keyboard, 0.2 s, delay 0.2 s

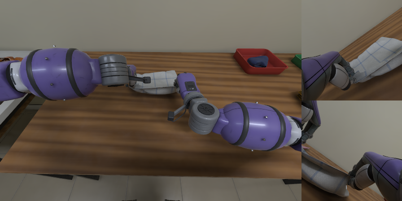R 115 358 368, -4 74 67, -5 -67 74, 0, tips 14 43 123, 22 50 125, 5 49 125, -13 47 121. L -78 362 369, 0 99 14, 1 14 -99, 0, tips 17 -45 122, 21 -58 126, 6 -53 124, -13 -50 122. Base. Head 0 52. Camera 435, 0 78 62, 100 0 0

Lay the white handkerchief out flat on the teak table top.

R> f5 s5 L> f4 s5 q1
